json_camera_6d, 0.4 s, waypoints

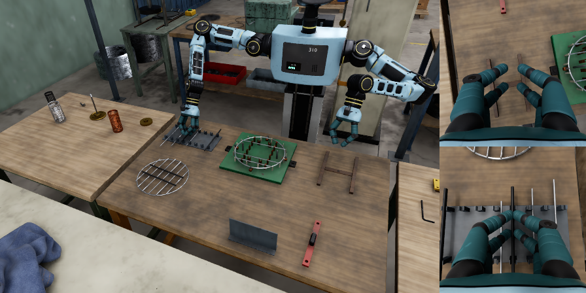R -158 -67 1450, -19 98 11, -91 -22 36, 0, tips 19 -5 131, 19 8 130, -19 9 131, -19 -9 131. L 449 -17 1131, -25 95 19, -82 -31 47, 14, tips 19 15 131, 19 -15 131, -19 -15 131, -19 15 131. Base. Camera 871, -6 -79 -61
{"right": {"position": [-0.158, -0.067, 1.450], "rotation": [-0.377, 0.033, -0.926, -0.907, -0.219, 0.361], "gripper": 0.000, "thumb": [0.019, -0.005, 0.131], "index": [0.019, 0.008, 0.130], "middle": [-0.019, 0.009, 0.131], "ring": [-0.019, -0.009, 0.131]}, "left": {"position": [0.449, -0.017, 1.131], "rotation": [-0.510, 0.039, -0.860, -0.823, -0.314, 0.474], "gripper": 0.014, "thumb": [0.019, 0.015, 0.131], "index": [0.019, -0.015, 0.131], "middle": [-0.019, -0.015, 0.131], "ring": [-0.019, 0.015, 0.131]}, "base": [0.000, 0.000, 0.000]}

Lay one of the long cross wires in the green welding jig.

{"right": {"position": [-0.124, -0.088, 1.412], "rotation": [-0.376, 0.033, -0.926, -0.907, -0.219, 0.360], "gripper": 0.000, "thumb": [0.019, -0.003, 0.130], "index": [0.019, 0.004, 0.129], "middle": [-0.019, 0.004, 0.129], "ring": [-0.019, -0.004, 0.129]}, "left": {"position": [0.449, -0.018, 1.131], "rotation": [-0.509, 0.039, -0.860, -0.823, -0.314, 0.473], "gripper": 0.014, "thumb": [0.019, 0.016, 0.131], "index": [0.019, -0.015, 0.131], "middle": [-0.019, -0.015, 0.131], "ring": [-0.019, 0.015, 0.131]}, "base": [0.000, 0.000, 0.000]}
